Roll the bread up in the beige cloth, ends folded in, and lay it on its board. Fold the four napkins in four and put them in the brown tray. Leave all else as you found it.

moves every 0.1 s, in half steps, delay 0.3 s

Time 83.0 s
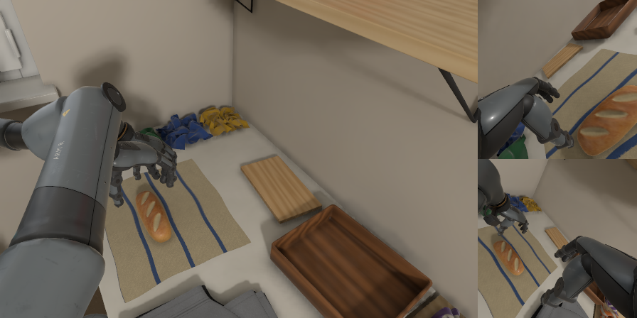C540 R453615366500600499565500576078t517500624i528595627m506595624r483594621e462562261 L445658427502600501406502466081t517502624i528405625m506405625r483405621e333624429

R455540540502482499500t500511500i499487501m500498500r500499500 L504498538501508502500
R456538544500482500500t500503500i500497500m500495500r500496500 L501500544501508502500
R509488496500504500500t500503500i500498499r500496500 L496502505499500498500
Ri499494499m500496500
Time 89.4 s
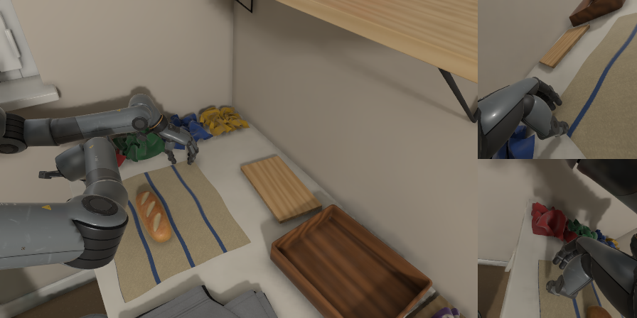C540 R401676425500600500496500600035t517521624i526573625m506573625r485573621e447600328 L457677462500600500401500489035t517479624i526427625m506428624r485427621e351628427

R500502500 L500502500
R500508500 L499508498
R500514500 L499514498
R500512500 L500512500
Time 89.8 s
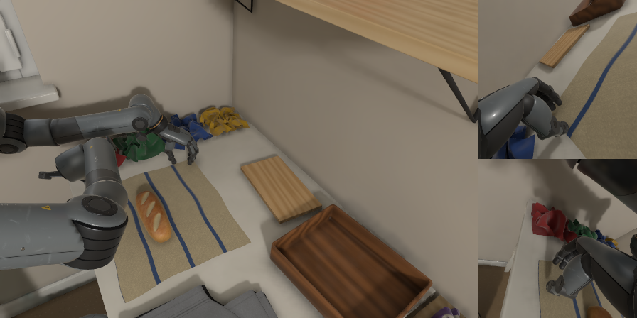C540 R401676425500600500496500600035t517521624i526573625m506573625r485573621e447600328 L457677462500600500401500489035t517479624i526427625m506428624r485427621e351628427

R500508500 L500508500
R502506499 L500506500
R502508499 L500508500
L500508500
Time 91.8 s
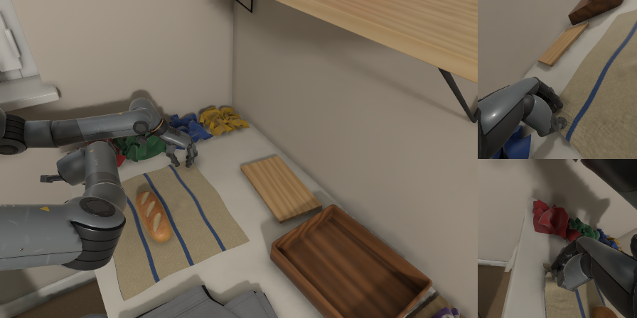C540 R400679425500600500496500600000t518544620i524557623m506559623r487557621e446601329 L458679461501600500401501489021t517472624i525434625m506434625r486435621e352628427

Rt500496502i500501501m500501501
Rt500495502i500502501 Li500497500
Lt499500500i500499500m500501499r500501500
Rt501506498i500498499m500498499r500499500 Lt500497499i500504499m500502499r500505500
R503506500t502517493i499492497m500495498 Lt501493499i499507499m500503499r501506500
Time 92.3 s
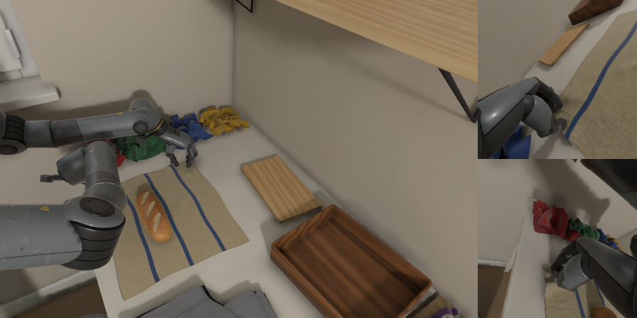C540 R400679425500600500496500600000t517541622i524556623m506559624r487555621e446601329 L458679461501600500401501489023t517472623i525433625m506434625r486435621e352628427

Rt503523489i499488495m500493497 Lt501488497i499509498m500504499
Lt501488497i499508498
R502506499t503517492m500496499 L500506500t501493498i500504499m500503499r500502500
L500506500t500501500i500501500m500501500r500502500
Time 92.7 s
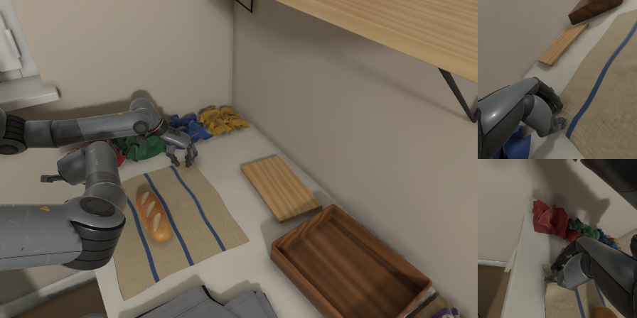C540 R400679425500600500496500600000t517545620i524555623m506555622r487554621e446601329 L458680462500600500401500489015t517468623i525437624m506436624r486439621e352628427

Rt500490504i500505502m500504502r500499500 L498506501t500505502i500498501m500500501r500502500
R501500502500500500500t500494504i500501502m500499502r500495500 L500500500
Ri500500502r500494500 Lt500502501r500501500
Rt500501501i500498501m500496501 L501502502i500500501m500501500r500501500
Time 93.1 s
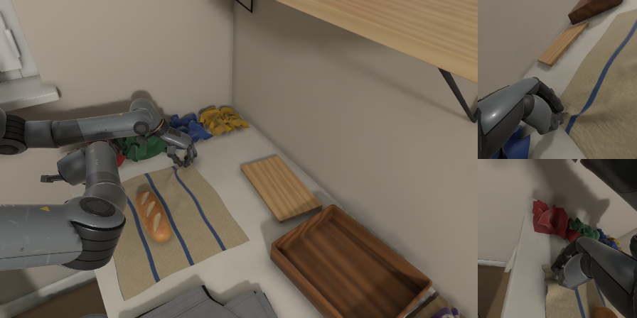C540 R400679425500600500496500600000t516547620i524555623m506554623r487554621e446601329 L458680461500600500401500489003t518461621i524443623m506439623r486442621e352628427

R500504500t501503500i500496500m500495500 Lt500499500i500501500r500501500
Rt501504500i500495500m500495500 Lr500501500
Rt501505500i500495500m500495500 Lt500500501r500501500
Rt501506499m500499499 Li500499501r500501500
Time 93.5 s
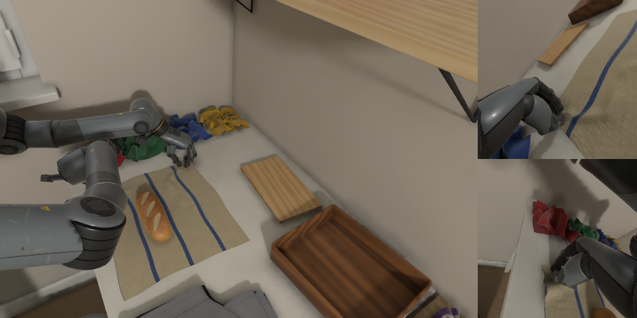C540 R400679425500600501496499600000t516541623i524554625m506553625r487548621e446601329 L458680461500600500401500489007t518464622i524442624m506440624r487443621e352628427

Rt502516494i499490496m500495497 Lt499502501m500500501r500501500
Rt504527488i499484493m500491495 Lr500502500
Rt505532484i498481491m500489495 Lm500501500
Lt500501500m500501500r500502500
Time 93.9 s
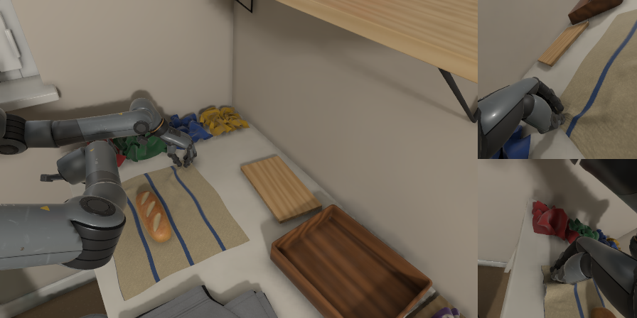C540 R400679425500600501495499600000t516542624i524552625m506550625r487548621e446601329 L458680461500600500401500489005t518463623i524443624m506440624r487444621e352628427

R503498500 L500498500t501493498i500504499m500503499
R503490500 L500490500t501485495i499508497m500505498
R500486500503500500500t505522490i499488495m500495497r500504501 L501486502500500497500t501491497i500503498m500501499r500496500
R499488498506500501500t502499498i501507500m500507499r498517502 L498486501502500493500t499511501i501488501m500489501r499488501
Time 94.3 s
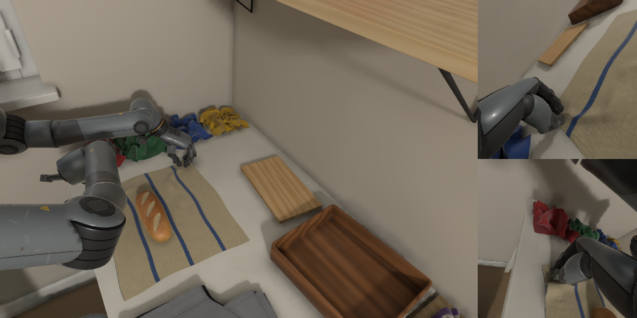C540 R400679425500600500495500600000t515544624i524550625m506549625r487548621e446601329 L458679461500600500401500489006t517464623i524443624m506441624r487446621e352628427

R499492498t502480501i502523501m500527500r498526501 Lt500526503i502482502m500484502r498478501
Rt500472501i502525500m500527500r498525499 L499498498500500497500t499528503i502478502m500481502r498483500
Rt500473501i502518500 Li501484500m500486500
Ri501511499m500509499r499508499 Lm500491500r499492499
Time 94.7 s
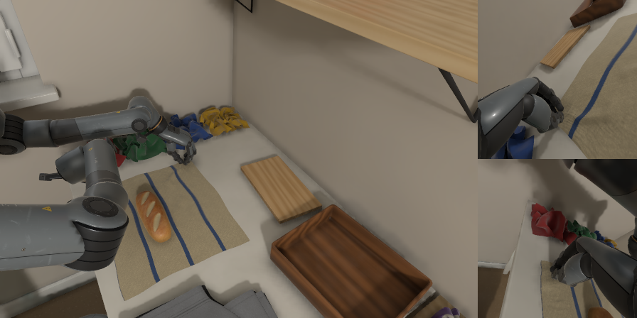C540 R400677425500600503495497600000t516543623i524554625m506553624r486558623e448600328 L458677462503600501401503488007t517462621i525440624m506437624r486439622e351628427

Li500497500
hold
hold
hold
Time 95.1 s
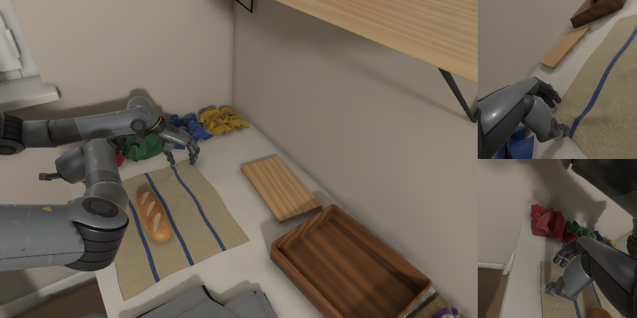C540 R401676425500600503496497600047t517515624i526578625m506579625r485579621e448600327 L458677462503600501401504489049t516486624i527420624m506421625r485423621e350628426

hold
R502506493502500499500 L495504496
R505514486 L487510490
R505518486 L487514490
R502518493 L494516495
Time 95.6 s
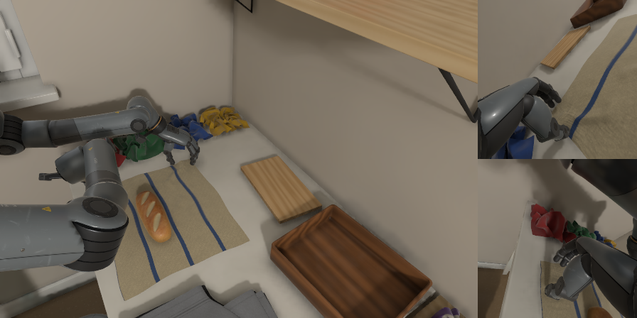C540 R401676425500600503496497600050t517514624i527580625m506580624r484580621e448600327 L458677462503600501401504489050t516486624i527420625m506420625r484420621e350628426

R500518497 L500514500
R502516499 L501516502t501500500
R503512500t502498500 L500514503
R504510499
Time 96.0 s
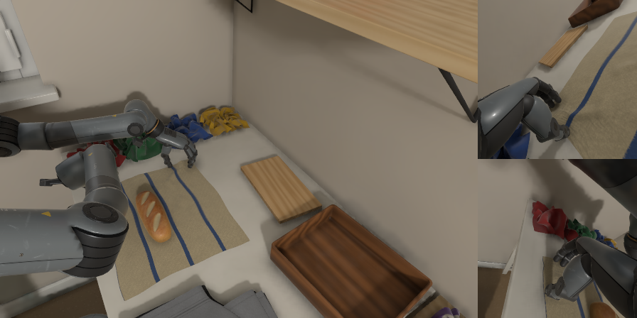C540 R401679423500600504496496600049t516514624i527580625m506580624r484580621e448601326 L456679460504600501401504489050t516486624i527420625m506420625r484420621e348629425

Rt503498500 L498512501
Lt501499500
R502508499t502497501 L498510501
Rt502497501
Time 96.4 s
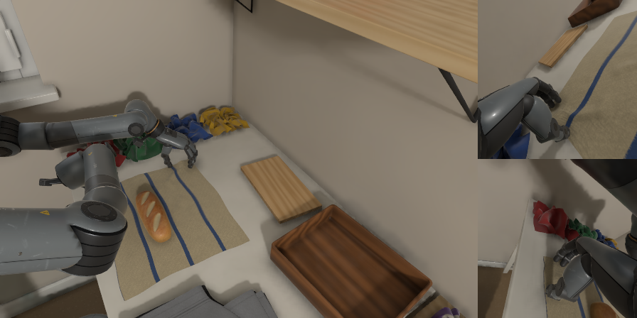C540 R401679423500600503495497600049t516515623i527580625m506580624r484580621e448601326 L456679460503600501401503489051t516487623i527420625m506420625r484420621e349629425

Rt502497501 L498510501499500498500
hold
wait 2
R503510500500502500500 L500510500498500501500
R501508502497502500500t502497500 Lt501498501
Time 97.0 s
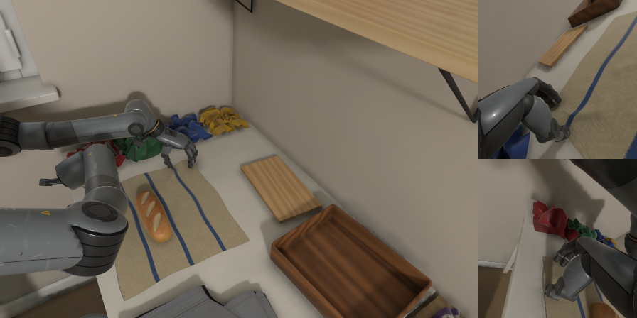C540 R401679423500600503495497600050t517514624i527580625m506580624r484580621e448601326 L456679460503600501401503489051t517487623i527420625m506420625r484420621e349629425

L500510500498500501500
R502508499t500499500r500497500 Lt501498500i500501500m500501500r500503500
Rt500506500i500497500m500499500r500495500 L498512501t501493499i500504499m500502499r501506500
R502510499t500512499i500494499m500497500 Lt501487498i499507499m500504499
Rt501517498i499491499m500495499 Lt501483498i499509499m500505499r500504500
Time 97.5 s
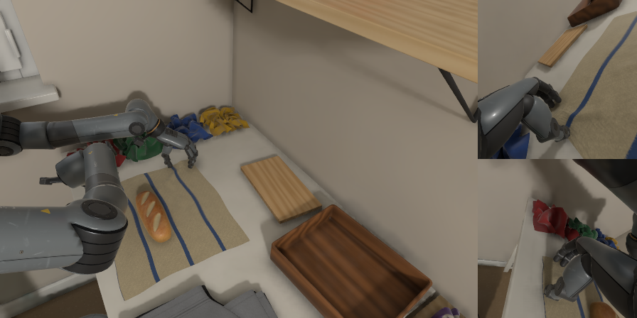C540 R401679423500600502496499600051t518512624i527580625m506580624r484580621e448601327 L456679460502600500401502489051t516487624i527420625m506420625r484420621e349629426

Rt501517498i499492499m500495499r500497500 L500510500500500497500t501488499i500506500m500504500r500503500
R503508500503500500500t501513498i499493499m500494499r500495500 Lt501489499i500506500m500505500r500505500
Rt501509498i500494499m500494500r501494500 Lt501494500m500505500r500505500
R503508500i500495499m500495500r500494500 Lt501491498i500505499m500506499r500505500
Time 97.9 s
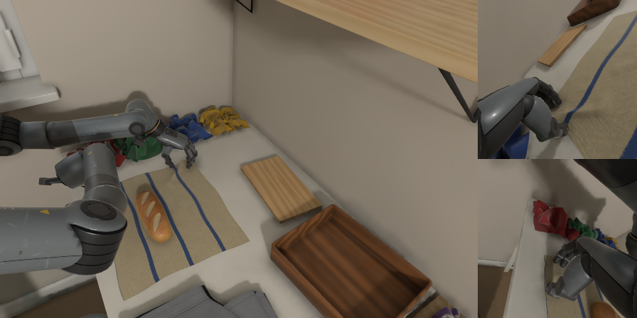C540 R401679423500600501496499600038t517521623i526574624m506577624r485575621e448601327 L456680460502600500401502489036t517478623i526427624m506424624r485426621e349628426

Rt500504500i500495500m500496500r500495500 L501510502t501492498i500505499m500505499r500505500
Rm500497500 L501510502t500494499m500504500r500504500
R502508499500500500500t500504500i500496500m500497500r500497500 Lt500495499i500504499m500503500r500503500
R502510499i500496500m500497500r500496500 L500510500r500503500
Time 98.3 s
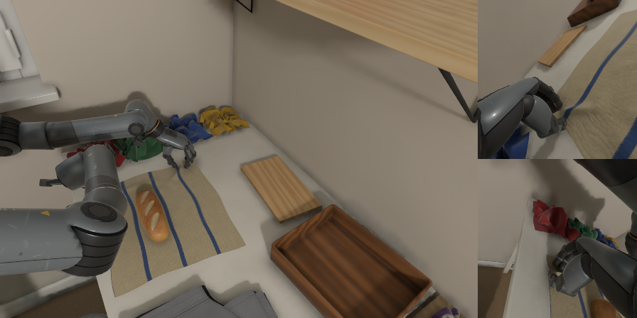C540 R401679423500600503496497600017t518534620i525566623m506570623r485569621e448601326 L456680460502600500401502489022t517470622i525433624m506430624r485431621e349629425

Rt500499501i500498500 Lt500497500i500501500m500502500
Rt500496502r500496499 Lt500500501i500499501m500501501r500502500
Rt499495502i500500501m500499501 L501510502499500498500t500503502i500498502m500500501r500502500
Rt499494502i500501501m500500501 Lr500502500
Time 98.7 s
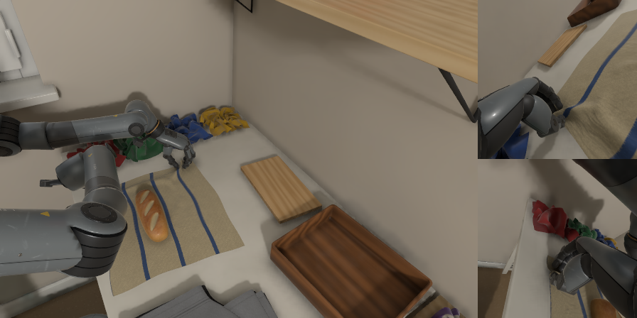C540 R401679423500600504496496600010t518538621i525563623m506566623r486565621e448601326 L456680460503600500401503489013t518466621i525438622m506434623r486436621e349629425

Rt499493502r500498500 Lt500503501r500502500
Rm500499500r500497500 Lm500501500r500502500
Lr500502500
Lt499503501
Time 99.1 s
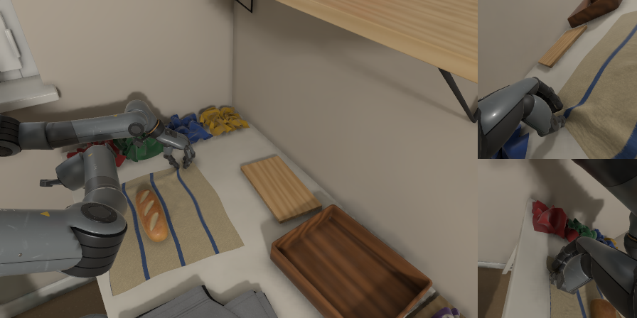C540 R401679423500600504496496600011t517536621i525563624m506565624r486560621e448601326 L456680460504600500401504489015t517467622i525437624m506435624r486440621e349629425

Lt499504501
Rt500494502 Li500499500
hold
hold
Rt499493502r500501500
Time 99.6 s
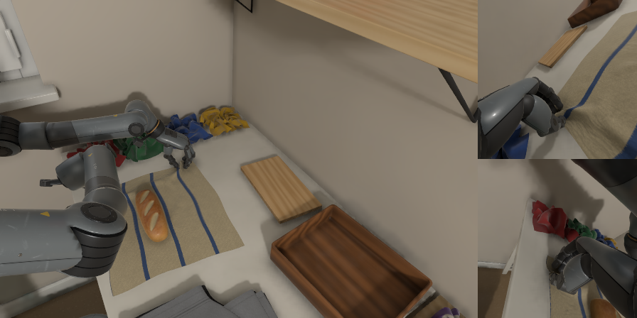C540 R401679423500600504496496600011t517536621i525563624m506564624r486559621e448601326 L456680460504600500401504489015t517467622i525437624m506436624r486441621e349629425

R500510497m500501501r500503500 L498512501501498502500r500497500
Rt499495501r500502500 Lt500503501
R502510499t500500501i500498500m500499500r500499500 Lt500497500i500503499m500501500r500501500
R502508499t501505499i500495499m500497499 L497510502t501491498i499506498m500503499r500502500
Rt501510497i499492498m500496499 Lt501489497i499508498m500504499
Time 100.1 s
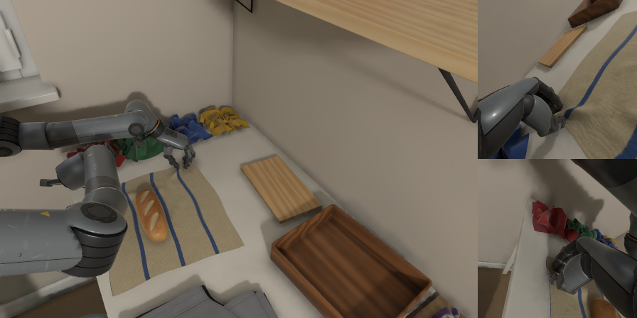C540 R401679423500600504496496600011t517536622i525563624m506564624r486560621e448601326 L456680460503600500401503489015t517467622i525436624m506436624r486440621e349629425

Rt501510497m500496499r500499500 Lt501490497
Ri500495498m500497499r500499500 Lt500493498r500501500
R502508499t501505499i500496499r500498500 L500508500t500495499i500502500m500502500r500502500
R502508499500500500500m500498500 Li500502500
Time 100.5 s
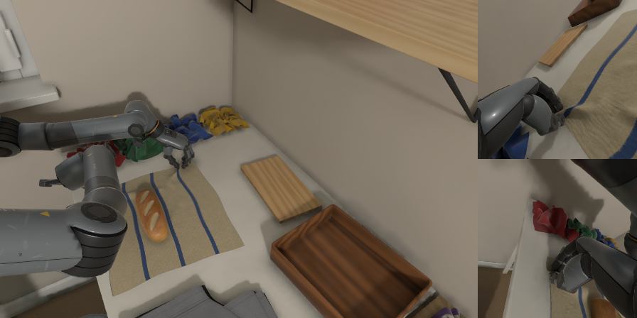C540 R401679423500600504496496600001t518542620i525558623m506561623r486559621e448601326 L456680460503600501401503488003t518460621i524442623m506439623r486441621e349629425

Lt501494498i500503499m500502500r500502500
R502508499t501506498i500495499m500498500r500499500 L500510503i500504499m500503500r500502500
Ri500494499r500498500
hold
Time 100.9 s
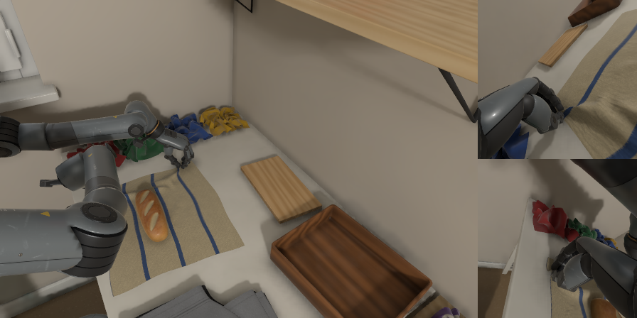C540 R401679423500600504496496600000t517543621i525558623m506559623r487557621e448602326 L456680460503600501401503488000t518459621i524444623m506440623r486442621e349629425

R502510499499500498500t501507498m500498499 Lt501493498r500501500
Ri500494498r500499500
Rm500498499 Li500504499
Rt501508497m500498500r500499500 Lt501492498
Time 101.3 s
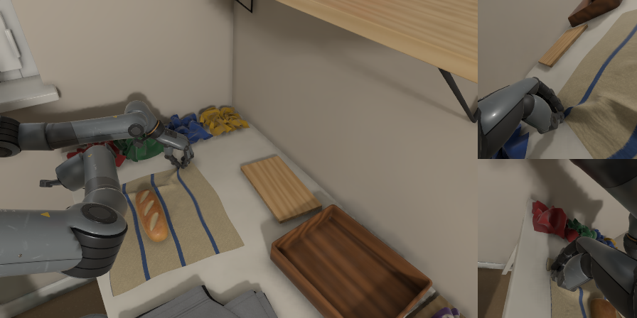C540 R401679423500600504496495600000t517542621i524557624m506558623r487555621e448602326 L456680460504600501401504488000t518459621i524444623m506442623r487444621e349629425

hold
Ri499493498m500497499 Li500505498m500503499r500501500
hold
R503504498t502514494i499489496m500496498 L500506500t501485494i499509497m500506498
R503492498500498500500t503521490i499486494m500494497r500499500 L502492496498500501500t502480490i499513495m500507497
R503482498503498500500 L505476494t503479490m500507497
R504474495506500501500i499486494m500494498 L507466490i499515494m500507497r500501500
R504472492508500501500t504520490 L506464485503500500500
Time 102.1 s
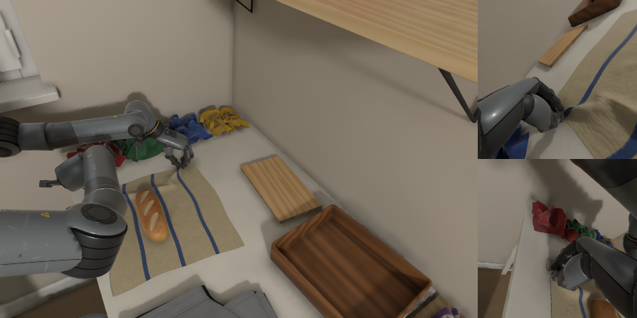C540 R401679423500600505496495600000t517543621i524557624m506557623r487554621e448602326 L456680460503600501401503488000t518459621i524443623m506442624r487446621e349629425

R506472491510500500500i499485494 L507466482504500499500t503479490m500508497
R507474490510500500500t504521490 L509470483506500501500r500501500
R507476490510500500500m500493497r500499500 L510474480504500502500i499515494
R507480487511500502500 L510474477506500501500i499516494r500501500
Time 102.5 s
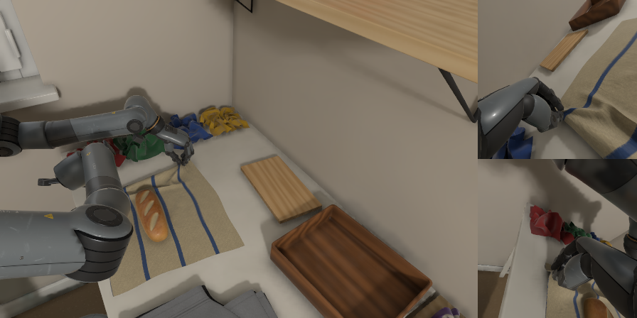C540 R402674422500600510495490599000t516544621i524557624m506557623r487553621e452600321 L457673457503600502401503488000t517456621i524443624m506445623r487446621e349629425

R508484484511500502500 L511476474r500501500
R509486483513500500500 L512478473506500501500m500506498
R511488482513500500500 L514480472t504479491r500501500
R511490482513500500500 L514484472503500500500t504479490
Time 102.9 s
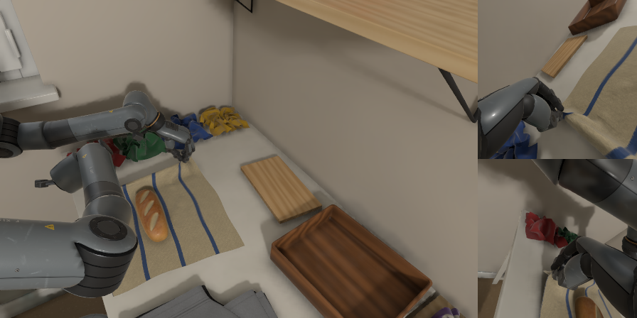C540 R404669420499599517496483598000t516544621i524557624m506557623r487553621e454600317 L459667454503600505401503488000t516456621i524444624m506445623r487447621e349629424

R513492480513500500500i499485494 L514486472506500501500i499516493m500506497r500501500
R511494479513500500500e497518450 L514488469t504479490m500507497r500501500
R511496479513500500500e486530443 L515490466506500501500r500501500
R513498477513500500500e477538437 L516494465506500501500
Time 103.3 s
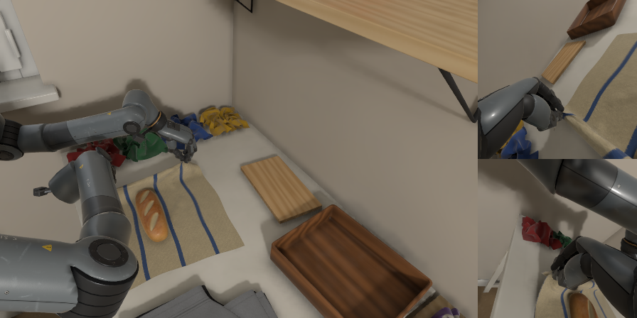C540 R406666416499597526496474596000t516544621i524557624m506557623r487553621e456601308 L462663448502600508401503488000t516455621i524444624m506446623r487448621e352630422

R513502475513500500500i499485493e470540435 L516498468506500501500i499516493r500501500
R510502480510500500500e472534446 L512500473
R506502491e484518472 L506500485
hold
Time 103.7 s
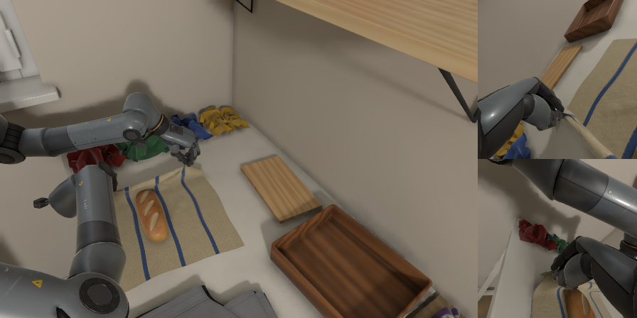C540 R409665412498593536496464593000t516544621i524556624m506557623r487553621e453607296 L465661441502599512401503488000t515455621i524445624m506446623r487449621e354631420

hold
hold
hold
R504500489501498502500 L506502488503500500500
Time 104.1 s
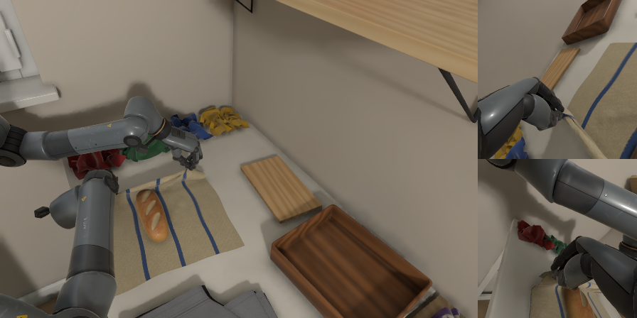C540 R410665410499592540496460592000t516544621i524556624m506557623r487553621e449611289 L467661437501599514401503489000t515455621i524445624m506446623r487450621e356631419

R511500482501496502500 L509504476504500499500
R514500479503494500500 L511506472504500499500
R511502479503494500500 L510508470506500501500
R511506482500494500500 L509510473
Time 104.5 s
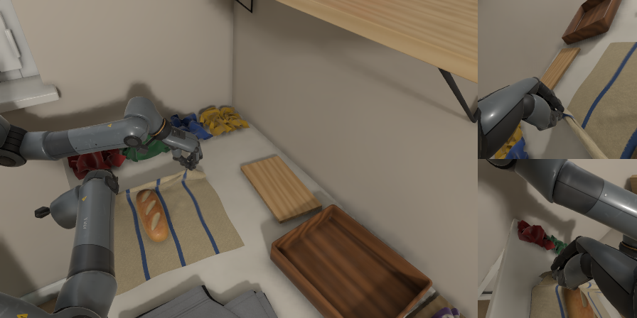C540 R410665409498592540495460592000t516544621i524556624m506557623r487553621e450611288 L467661437501599514401503489000t515455621i524445624m506446623r487450621e356632418

R509510483500494500500 L509514473503500500500
R509512486 L509518476504500499500
R512516486500496500500 L507518477504500499500
R510518487 L504522479503500500500
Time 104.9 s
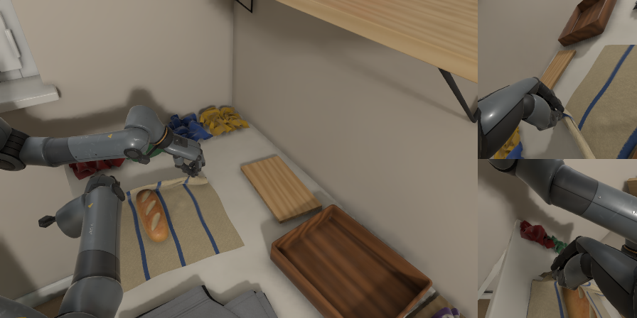C540 R413665405496591541492459591000t516544621i524556624m506557623r487553621e453606285 L470663430501598518401503489000t515455621i524445624m506446623r487450621e358632415

R509518488500496500500 L503524480503500500500
R508520491498496501500 L501524484506500501500
R508520494498496501500 L499526486
R509520496500496500500 L499528486503498500500
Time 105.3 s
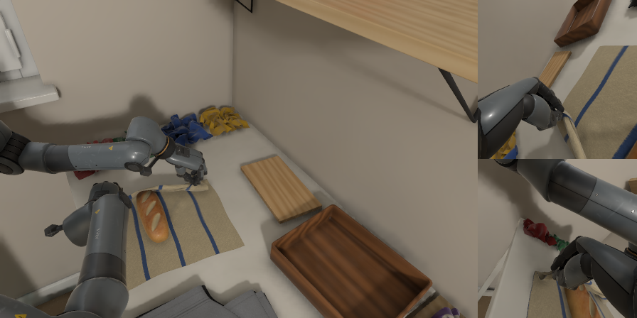C540 R415669402495591541489459590000t516544621i524556624m506557623r487553621e455604284 L471667425501598520401504489000t515455621i524446624m506446623r487450621e359633412

R506520495500496500500 L499526488504498499500
R505514496 L498516491503500500500
hold
hold
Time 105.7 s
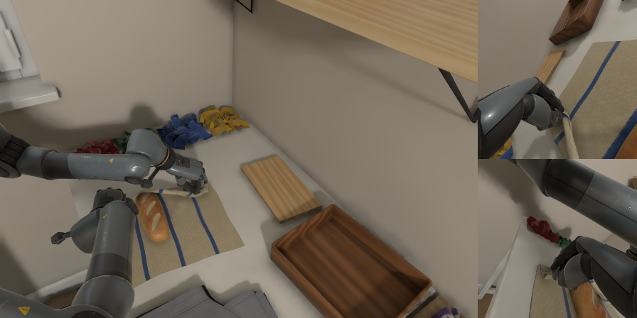C540 R417673400493591540486459590000t516544621i524556624m506557623r487553621e457602285 L471672422501597523401503489000t515455621i524446624m506446623r487450621e358634410

hold
hold
Rt504520490i499486494 Lt505480490i499515494
Rt503511495i499491496m500496498r500502500 Lt504489495i499508496m500503498r500496500
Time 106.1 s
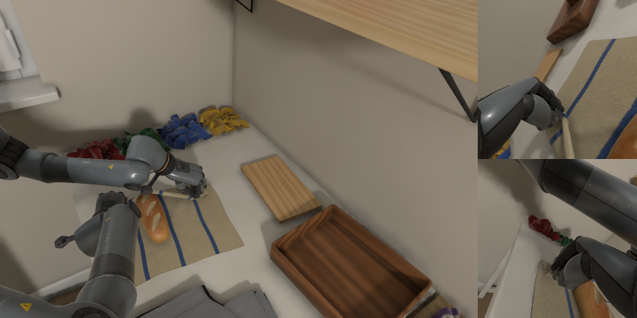C540 R418675400493591540485459590000t516544621i524556624m506557623r487553621e457601286 L471674421500597524401503489000t515455621i524446624m506446623r487450621e358634409

Rt502497500i500500499m500501500r499507500 Lt502504500i500499499m500497500r499493500
Rt501489502i500505500m500504501r499508500 Lt502512502i501493500m500493501r499490500
Rt501488503i500505501m500504501 Lt501513503i501493501m500494501r499492500
Rt500490502i500505501r500503500
Rt500493501i500505501m500504501r500504500 Lt500506501i500496501m500496500r500495500
R498498501t500493500i501506500m500506500r499507500 Lt500506500i501494500m500494500r499493500
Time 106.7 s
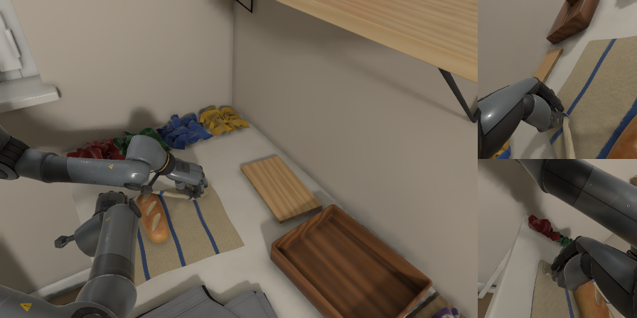C540 R418675400493591540485459590004t517538622i525558624m506559624r486559621e457601286 L471674421500597524401503489004t517462622i525442624m506441624r486442621e358634409

Rt500497500i500503500m500504500r500504500 L500498500t500503500i500498500m500497500r500497500
R500496500t500493500i501506500m500507500r499507500 L500496500t500507500i501494500m500494500r499494500
R500494500t500497500i500503500m500503500r500503500 L500494500t500503500i500498500m500497500r500498500
R500492500t500492500i501508500m500508500r499507500 L500492500t500508500i501492500m500493500r499493500
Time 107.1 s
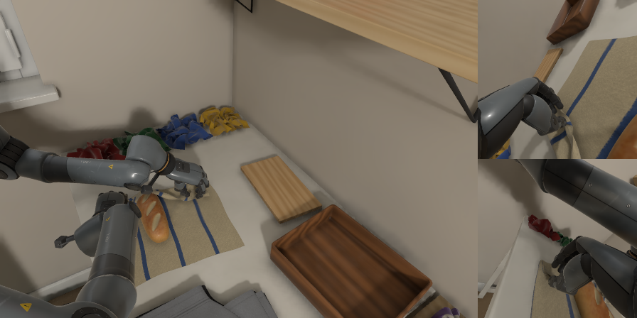C540 R418675400493591540485459590018t517529623i525564625m506564625r486564621e457601286 L471674421500597524401503489018t517470624i525436625m506436624r486436621e358634409

R499488498t500498500i500503500m500503500r500502500 L500486500t500502500i500498500m500498500r500498500
R500480497t500493500i501507500m500507500r499507500 L502480499t500507500i501493500m500494500r499493500
R502472496t500497500i500502500m500502500r500503500 L502472496t500502500i500498500m500498500r500498500
R502464493t500492500i501507500m500507500r499507500 L502464493t500507500i501493500m500493500r499493500
